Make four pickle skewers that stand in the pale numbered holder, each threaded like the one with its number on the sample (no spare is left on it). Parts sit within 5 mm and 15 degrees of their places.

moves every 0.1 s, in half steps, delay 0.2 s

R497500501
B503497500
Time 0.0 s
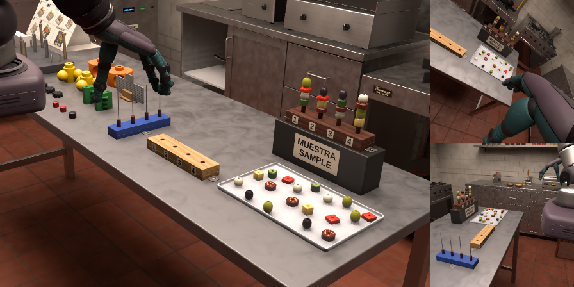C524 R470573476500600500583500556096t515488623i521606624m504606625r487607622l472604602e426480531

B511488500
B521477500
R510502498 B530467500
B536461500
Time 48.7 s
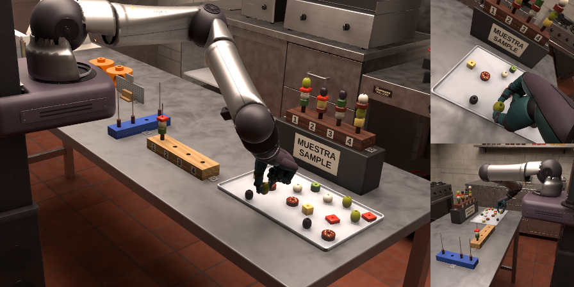C524 R538641528487598516577500564007t515530624i516561626m507544566r491540559l479539553e499560579

R410452604m500501498r499501499l500501499e407448598
R410458606e394450597
R409462608e381448593
R409466608r500502499l500501499e371446584
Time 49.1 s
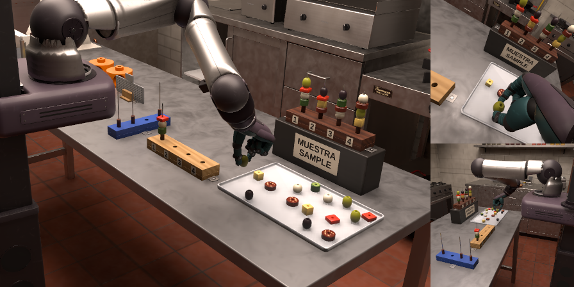C524 R525632544487598516577500564007t515530624i516561626m507544564r490541557l478541552e485553596

R407466607e359444576
R407468607e347442566
R407468607e332442555
R409470608e318440542
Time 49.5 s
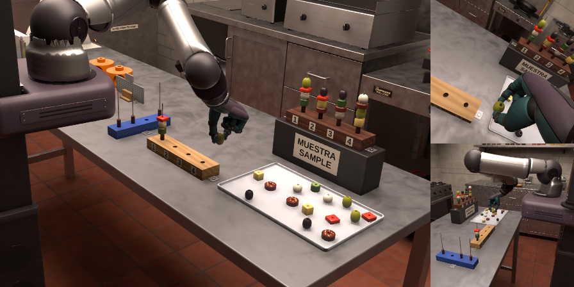C524 R511626562487598516577500564008t515530624i516561626m507545563r490543556l478542551e463544609

R408470605e308438526
R408472605e299436507
R408472605e298436485
R411476602
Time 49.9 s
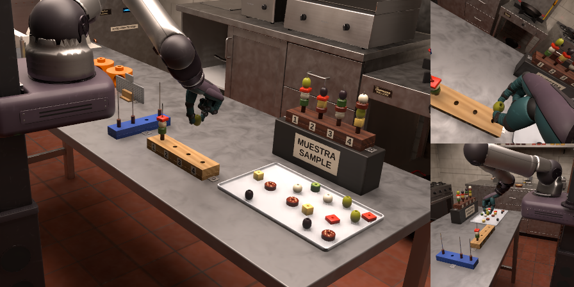C524 R496622580487598516577500564008t515530624i516561626m507545563r490543556l478542551e433534615

R416478596
R427486583
R440492569
R457498551
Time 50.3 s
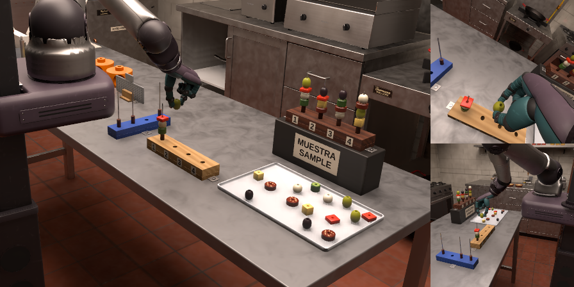C524 R482618596486598516577500564008t515530624i516561626m507545563r490543556l478542551e405525609

R472500533
R483502518
hold
hold
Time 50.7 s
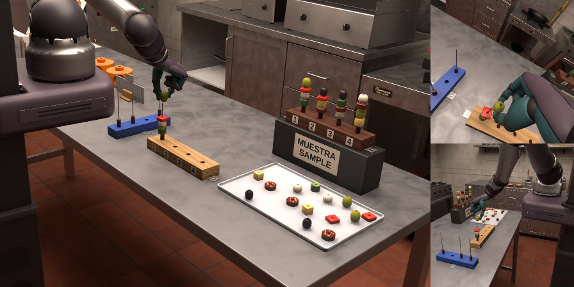C524 R476618605486598516577500564008t515530624i516561626m507545563r490543556l478542551e395522604

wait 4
R502498496
R502498495
hold
R502500496
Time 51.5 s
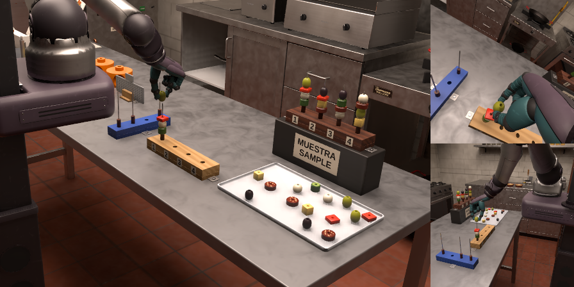C524 R475618605486598516576500564008t515530624i516561626m507545563r490543556l478542551e394522603

hold
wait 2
R501502498
R502504496
R502508496
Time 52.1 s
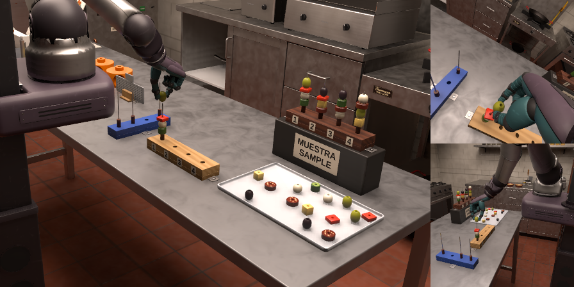C524 R475618605486598516577500564008t515530624i516561626m507545563r490543556l478542551e394522604

R501512498
R501516498
R499520497
R499528497
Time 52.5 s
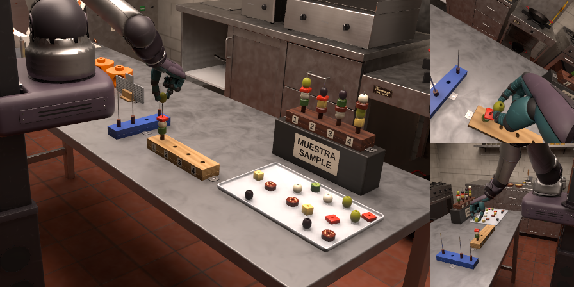C524 R475620605486598516577500564008t515530624i516561626m507545563r490543556l478542551e395524605

R499536497
R501540498
R502540496
R502532496
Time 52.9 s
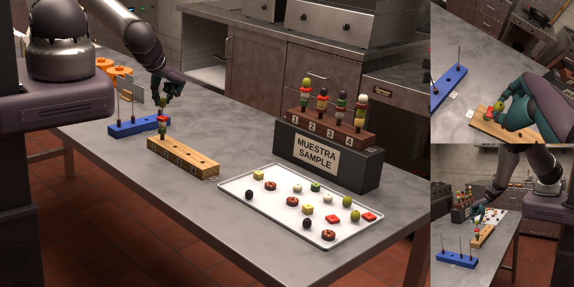C524 R475624605486598516576500564008t515530624i516561626m507545563r490543556l478542551e396529607

R499524497
hold
R499506497
hold
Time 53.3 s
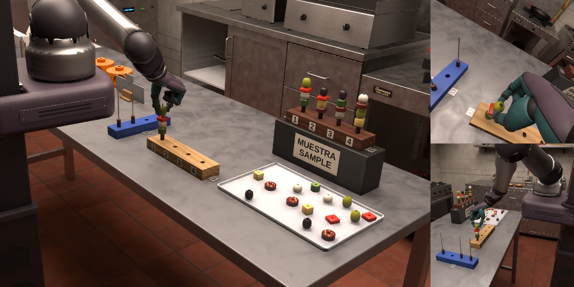C524 R475630605486598516576500564008t515530624i516561626m507545563r490543556l478542551e397534609

hold
Rt501506498i501494498
R501496498t500502499i500498499
R499486497t500499500i500501500
R499474497t500497500i500503500
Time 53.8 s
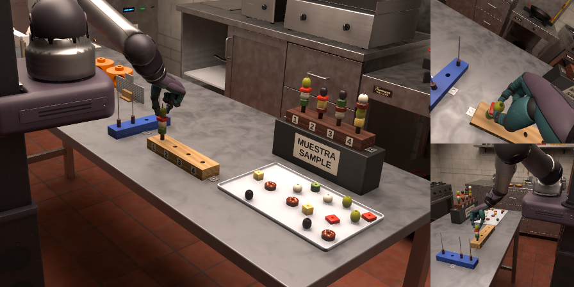C524 R475630605486598516576500564008t515530624i516561625m507545563r490543556l478542551e397534609

R498454499t500495500i500505500e483460479
R497442501t500494500i500507500m500500502r500498504l500498504e478446470
R491448509t500497500m500499507r500499503l500499503e474446466
R483466518t500501500i500499500m499499511r500498509l501498508
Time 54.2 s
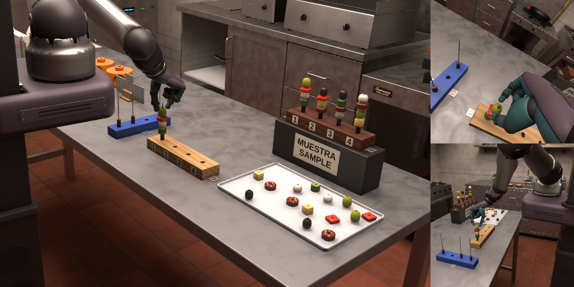C524 R475624605486598516576500564016t515525624i516567625m507545563r490543557l478541551e395529607

R468496536504500502500t500507499i500492499m499499507r500499506l501499505
R456524553506500505500t500504500i500496500m500500505r500499506l501499505
R445552567511500509500t500504499i500497499m500500501r500500502l500500501
R439570575516500514500t500500501i499502500m500500501l500500501
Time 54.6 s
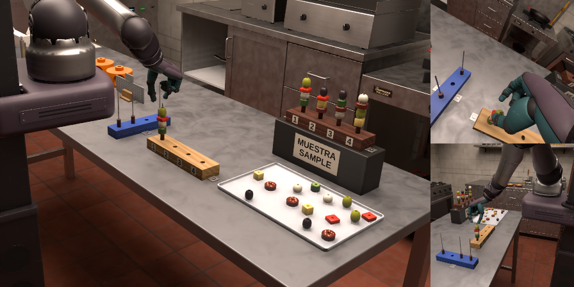C524 R471622611486597517577500564010t515529624i516564625m506543573r490541565l479539559e390524602

R436582576518500515500t500501500i500497499
R438584573516500514500t501505499i501493499m500500497r500500497l500500498
R448578562513500510500t500499500i500501500m500501500r500499500l501500500
R458568549i499504501m500500501r500500501
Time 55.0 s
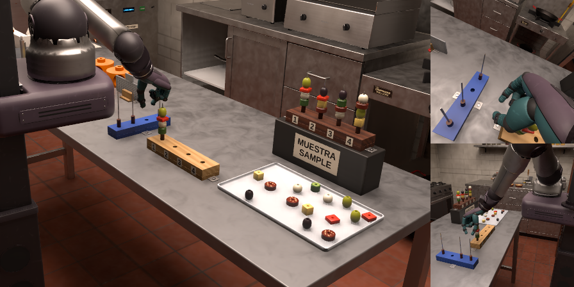C524 R461634623479594525576500565007t515530624i516561624m506543573r490541565l478539559e385533603

R469550534m500500502r500500502l500500501e477548496
R479536521e477542494
Re481528493
hold
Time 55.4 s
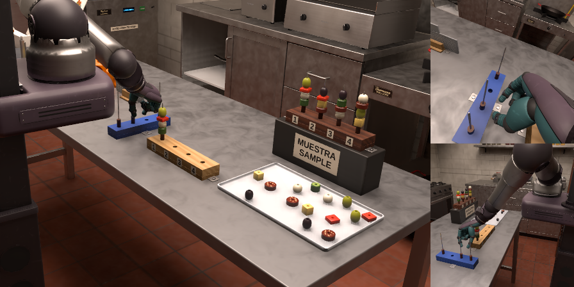C524 R455643631476593528576500565011t515528624i515565625m506543574r490540566l479539559e381541603

hold
hold
hold
R497506503e485520493
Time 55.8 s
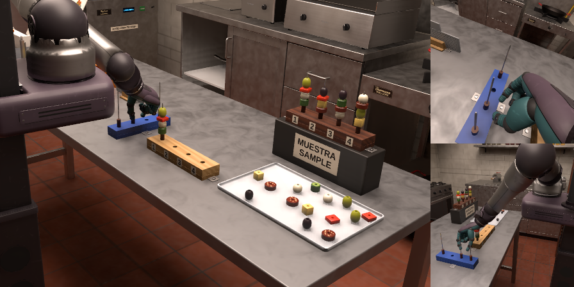C524 R455644631476593528576500565011t515528624i515565625m506543574r490540566l478539559e380543603

R491512509e465538484
R486516516e452554476
R483516518e450558470
R483514518502500501500e461544475
R484512515t500505500i501495500e472530480
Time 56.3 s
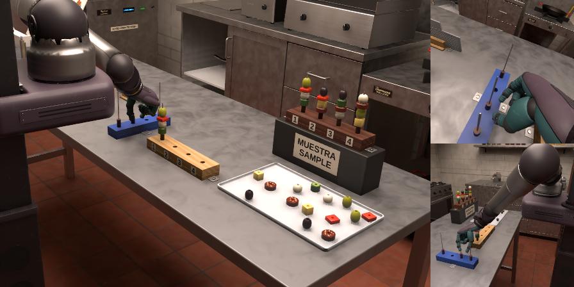C524 R453646633476593528576500565011t515528624i515565625m506543574r490540566l478539559e374550600

R488506512
R492504507i500495500
Rt500504500i500495500
Ri500495500
